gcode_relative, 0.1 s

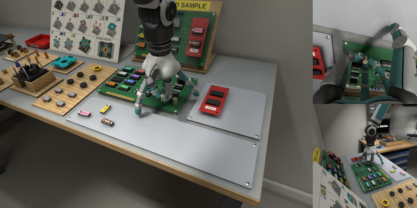R 595 114 22, 0 0 -100, 36 93 0, 10, tips 0 -13 146, 89 -29 145, 9 10 146, -7 11 146, -96 -31 142. Camera 269 -257 406, 48 60 -64, 74 -67 -7

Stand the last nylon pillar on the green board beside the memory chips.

G91 G1 X0.0 Y-0.1 Z8.9 A0.0 B0.0 C0.0 S16.8
M100 (thumb) 0.0 -5.0 0.8
M100 (index) 2.0 -1.0 -1.0
M100 (middle) 2.2 4.2 0.9
M100 (ring) -2.1 3.2 0.9
M100 (little) -1.9 0.0 -1.0
